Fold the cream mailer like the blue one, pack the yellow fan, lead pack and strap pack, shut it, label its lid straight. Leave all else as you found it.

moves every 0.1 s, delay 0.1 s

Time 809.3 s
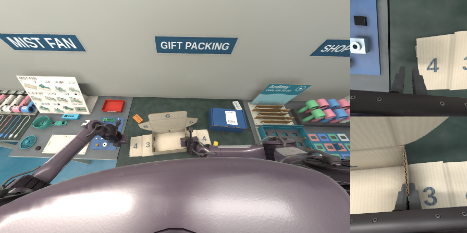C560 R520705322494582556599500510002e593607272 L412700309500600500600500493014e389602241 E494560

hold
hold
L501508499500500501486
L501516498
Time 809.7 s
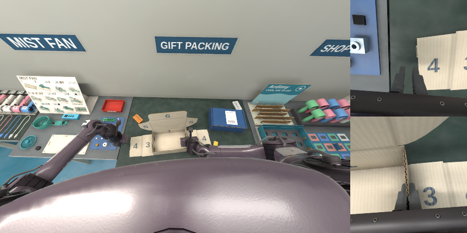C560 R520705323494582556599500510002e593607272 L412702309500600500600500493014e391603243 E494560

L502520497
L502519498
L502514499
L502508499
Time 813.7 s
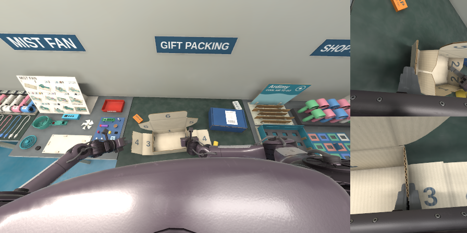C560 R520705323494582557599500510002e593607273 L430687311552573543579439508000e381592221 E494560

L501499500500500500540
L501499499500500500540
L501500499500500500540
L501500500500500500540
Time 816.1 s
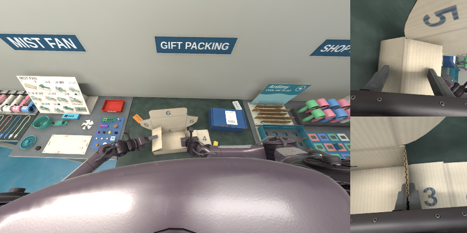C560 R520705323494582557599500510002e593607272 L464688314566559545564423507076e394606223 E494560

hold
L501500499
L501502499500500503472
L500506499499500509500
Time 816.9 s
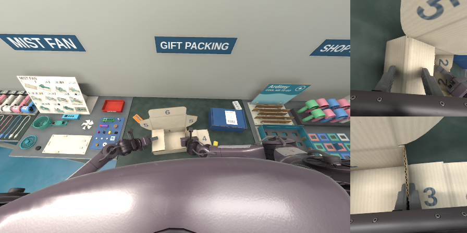C560 R520705323494582557599500510002e592607273 L464691314553573544578438508049e395607224 E494560

L501512500497500518500
L502512500497500518500
L502512500498500518500
L501512499498500518500
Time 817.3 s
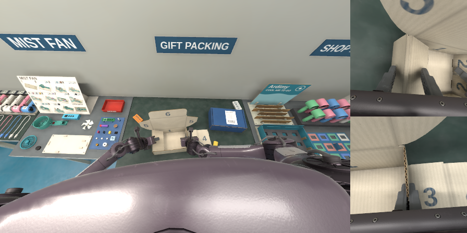C560 R520705323494582557599500510002e592607273 L465696315530586541593463509048e399611227 E494560

L500512499498500518500
L500513499497500518500
L498513499496500517500
L494514499494500516500
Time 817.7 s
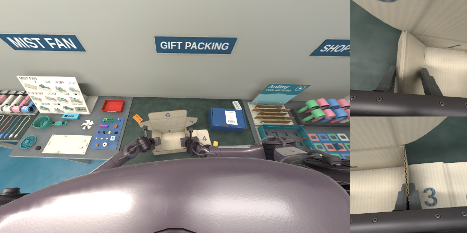C560 R520705323494582557599500510002e592607273 L465700315509592538598486510048e403614231 E494560

L491515499494500515500
L491514499495500514500
L492511499496500511500
L496506499
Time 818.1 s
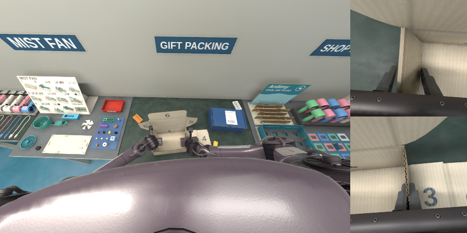C560 R520705323494582557599500511002e592607273 L462707314489595531599508510048e409617239 E494560

hold
hold
L499501500501500500460
L498501500501500500460
L497500499501499500460
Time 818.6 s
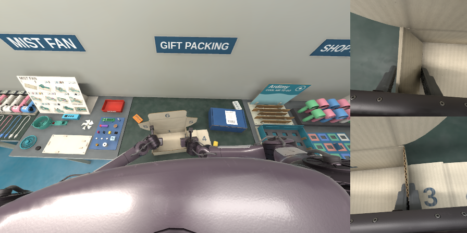C560 R520705323494582557599500511002e592607273 L461707314486595529599511510048e410617240 E494560

L496500499501499498500
L496499500501500497465
L499499499502501496500
L501500499502500497500
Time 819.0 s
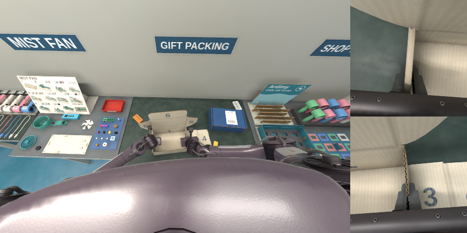C560 R520705323493582557599501511002e593607273 L461707314492595529599505510011e410617238 E494560

L501501500501500499500
L501500500501500499500
hold
hold
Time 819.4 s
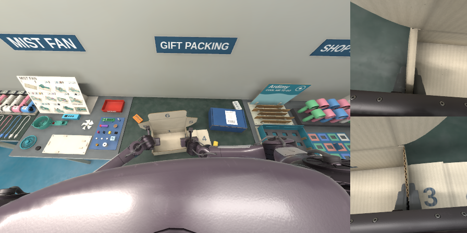C560 R520705323494582557599500511002e592607273 L460707314496595530599500511008e408617235 E494560

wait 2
L501499499500500500510
hold
L501500500
L501503500
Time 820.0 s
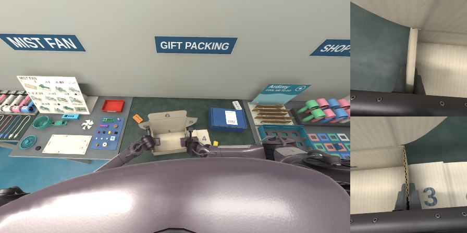C560 R520705322494582556599500511002e592607273 L460707314496595531599500511008e408617235 E494560

L499508499
L499513499500500500491
L499516499
L498516499
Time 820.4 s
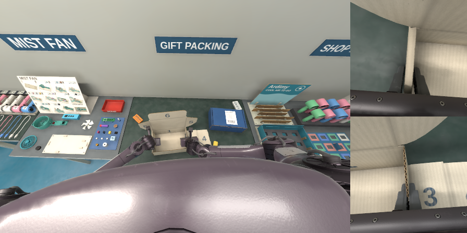C560 R520706323494582557599500511002e592607273 L461708314497595531599500510018e409617236 E494560

hold
L497510500e497499505
L499504500
L499502500
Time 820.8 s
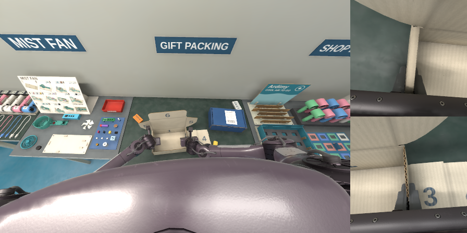C560 R520706323494583556599500510002e592607273 L460709315496596529599501512010e409617237 E494560

hold
hold
hold
R500502501502500500512 L500503500502501501490
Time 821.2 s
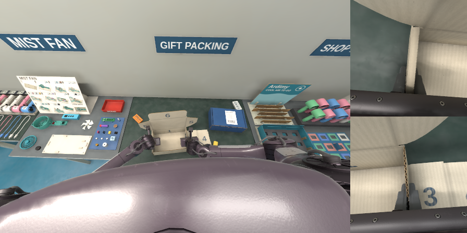C560 R520705323494583556599500510002e592607273 L460708314496596529599500511010e409617237 E494560

hold
hold
hold
hold
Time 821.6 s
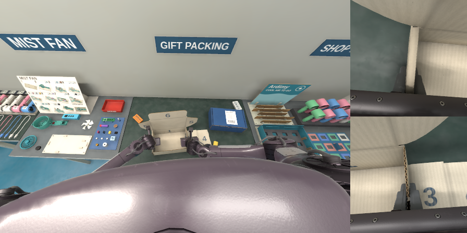C560 R520705323494583556599500511012e592607273 L461708314497596529599500511009e409617237 E494560

R500502501
hold
R501495496501501500500
R502485489e507494502
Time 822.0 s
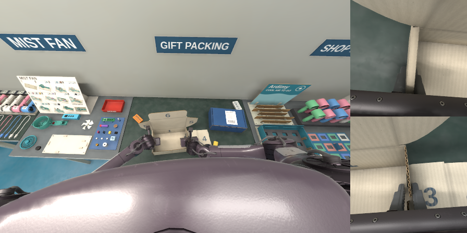C560 R520705322494583556599500511014e592607273 L461708314497596529599500510008e409617236 E494560

R502472482e513489503
R503463477
R512464478498499499500
R523470486494498499500
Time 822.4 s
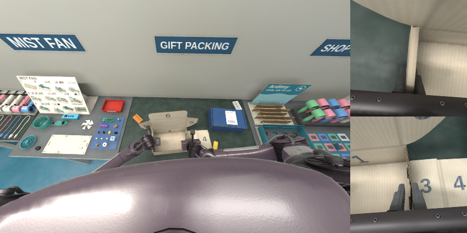C560 R521693313494583556599500511014e598602272 L461708314497596529600500510008e409617236 E494560

R532480496491498498500
R537489504489497498500
R540496510487496497500e521482483
R543503515485496497500e512487493
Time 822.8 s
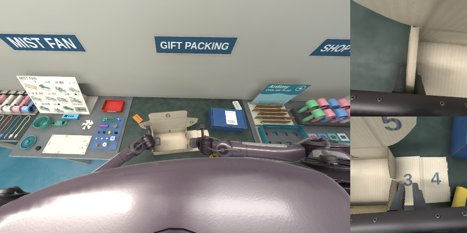C560 R535686313495590543599499515014e611592266 L461708314497595530600500510008e409617236 E494560

R545508517484496497500
R545510519484496497500
R543512518485496497500
R539517515484495496500
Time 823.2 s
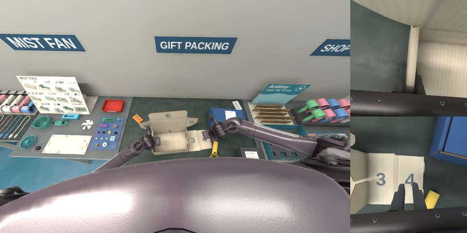C560 R557690321497598519597499522014e614587267 L461708314497596529599500510008e409617236 E494560

R531522511485496496500
R519523507489497497500
R510518502493498498500
R503508499497499499500
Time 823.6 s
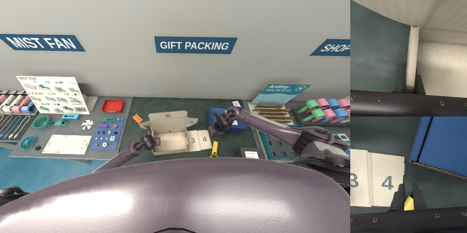C560 R567699324500600502596500527014e608591272 L461708314497596529600500510008e408617236 E494560

R500501499
R499499499500500500500
hold
hold
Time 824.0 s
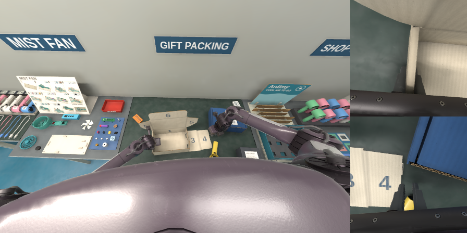C560 R567700325500600500596500528014e607592274 L461708314497596529599500510008e409617236 E494560

R501508498500500500486
R502516497
R502519496
R501518497
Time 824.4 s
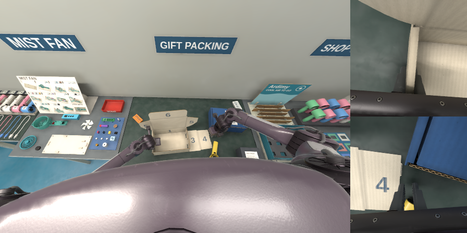C560 R568705324500600500596500528007e606594273 L461708314497596529599500510008e409617236 E494560

R500515497
R499509498
R495504499
R492501499
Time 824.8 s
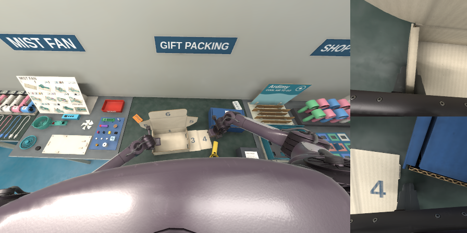C560 R568710324500600500596500528000e603596274 L461708314497596529599500510008e409617236 E494560

R488501498
R486501498
hold
hold
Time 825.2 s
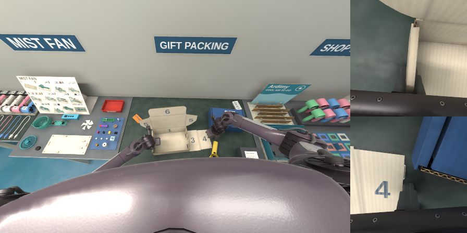C560 R565710324501600500596499527000e602597274 L460708314497596529599500510008e408617236 E494560

hold
R496499499505500503500
R496497499509500506500
R496496499513500508500e520488483
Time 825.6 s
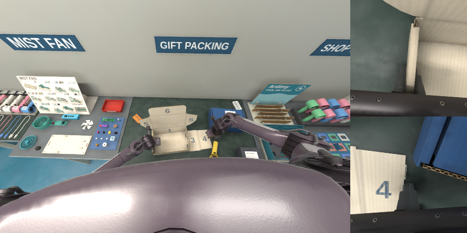C560 R565710323499600505596500527000e603597273 L461708314497596529599500510008e409617236 E494560

R496495499515501509500
R496493497512506508500
R495492497508511507500
R495492498504515506500
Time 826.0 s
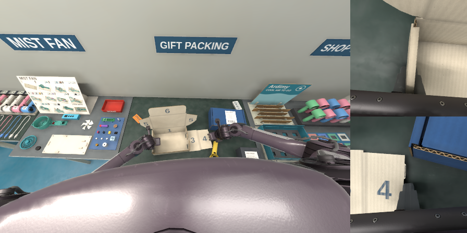C560 R565708323489597523598506521000e611592265 L460708314497596529599500510008e408617236 E494560

R495491498502516507500
R494487499503509509500
R493483501506500512500
R492482501506497514500
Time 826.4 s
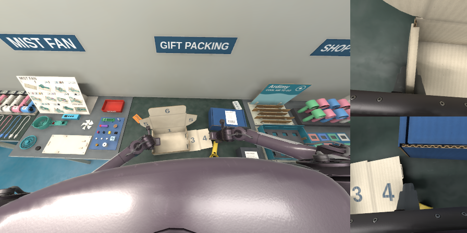C560 R564704323483594530598516506000e615589260 L460708314497595529599500510008e408617236 E494560

R491482501504497515500
R490483500502499516500
R489484499499500516500
R486483498498500516500
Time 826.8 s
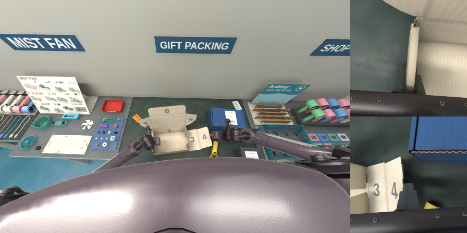C560 R560696323459585533591541509000e619583257 L460708314496595529599500511008e408617236 E494560

R483482498499500515500
R479481497499500515500
R478482497499500513500
R486489498499500508500
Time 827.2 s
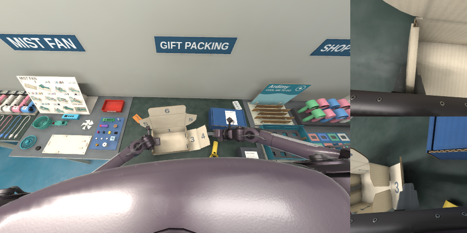C560 R553689323443576532581558509000e620581256 L460708314496596529599500511008e408617236 E494560

R494496498
hold
hold
hold
